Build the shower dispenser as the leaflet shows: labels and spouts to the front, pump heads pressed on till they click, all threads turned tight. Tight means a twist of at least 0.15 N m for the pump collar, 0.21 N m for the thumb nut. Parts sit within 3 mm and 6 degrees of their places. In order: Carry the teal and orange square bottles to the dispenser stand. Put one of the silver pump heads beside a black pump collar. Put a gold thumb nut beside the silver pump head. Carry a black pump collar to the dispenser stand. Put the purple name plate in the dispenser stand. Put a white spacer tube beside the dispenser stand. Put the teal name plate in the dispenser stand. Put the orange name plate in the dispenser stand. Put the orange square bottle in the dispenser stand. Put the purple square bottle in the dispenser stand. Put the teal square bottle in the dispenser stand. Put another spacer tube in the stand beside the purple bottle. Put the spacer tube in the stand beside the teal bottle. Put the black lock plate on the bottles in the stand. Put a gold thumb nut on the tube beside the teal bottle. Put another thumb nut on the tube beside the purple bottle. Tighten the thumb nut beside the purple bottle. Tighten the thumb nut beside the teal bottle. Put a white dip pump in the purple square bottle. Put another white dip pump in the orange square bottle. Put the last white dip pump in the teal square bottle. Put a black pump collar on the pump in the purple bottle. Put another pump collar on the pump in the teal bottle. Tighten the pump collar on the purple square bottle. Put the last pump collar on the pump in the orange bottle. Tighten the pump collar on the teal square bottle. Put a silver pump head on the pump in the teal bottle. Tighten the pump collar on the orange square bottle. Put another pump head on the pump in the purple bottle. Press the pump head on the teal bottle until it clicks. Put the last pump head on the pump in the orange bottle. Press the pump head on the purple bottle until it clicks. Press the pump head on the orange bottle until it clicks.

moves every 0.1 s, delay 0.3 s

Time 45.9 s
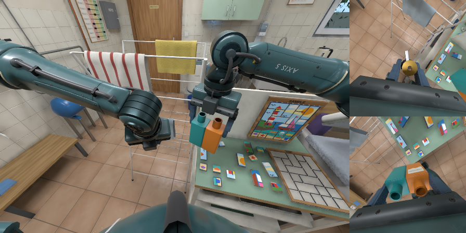C539 R527567315500600500584500445095e599529297 L483582313492591541598500519033e415510298 E501539

B499505516
B499504516
B499504515
B499504513
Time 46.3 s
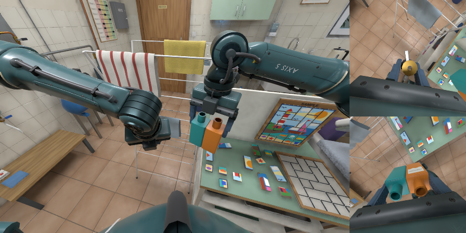C539 R527567315500600500584500445095e599529297 L483582313492591541598500519033e416510298 E501539

B499504511
B499503509
B499502507
B499501504
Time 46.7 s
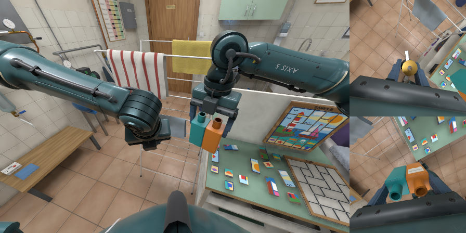C539 R527567315500600500584500445095e599529297 L483582313492591541598500519033e415510298 E501539

hold
B500500502
B500501504
B500502507
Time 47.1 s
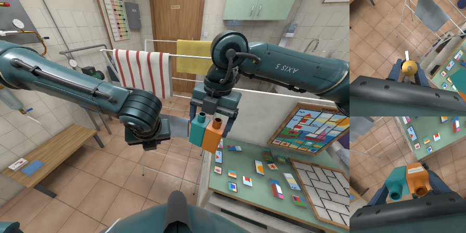C539 R527567315500600500584500445095e599529297 L483582313492591541598500519033e415510298 E501539

B499503509
B499503511
B499504513
B499504515
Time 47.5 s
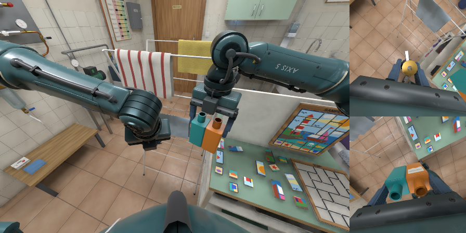C539 R527567315500600500584500445095e599529297 L483582313492591541598500519033e415510298 E501539

B498505516
B498505517
B498505517
B499504516
